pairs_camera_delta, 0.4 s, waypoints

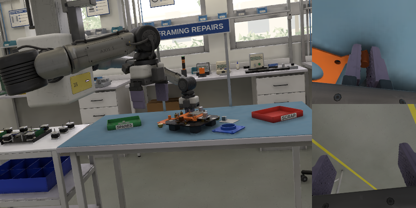R -14 -10 948, 12 98 18, 62 -21 75, 94. L 183 64 1758, 12 98 17, 89 -2 -46, 13. Base. Camera 412, -12 -98 -18

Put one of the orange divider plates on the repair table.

R: position x=-1 y=+0 z=+0 rotation rx=-0.2 ry=-0.5 rz=-0.2 | L: position x=+0 y=+1 z=+0 rotation rx=-0.1 ry=-0.2 rz=-0.2 grip=+15 | base forward=+0 left=+0 turn_left=+0.0
